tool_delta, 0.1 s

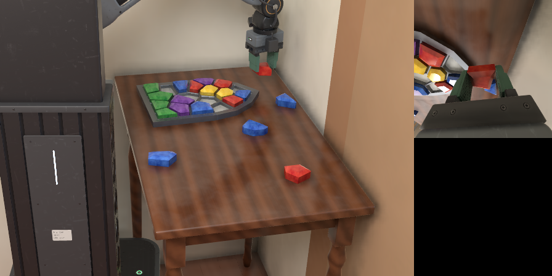R 184 819 1837, 1 100 0, 88 -1 47, 48. Base. Camera 1680, 1 50 86, 100 -3 0

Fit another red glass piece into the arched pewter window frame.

R478447499500500543492 B500500500
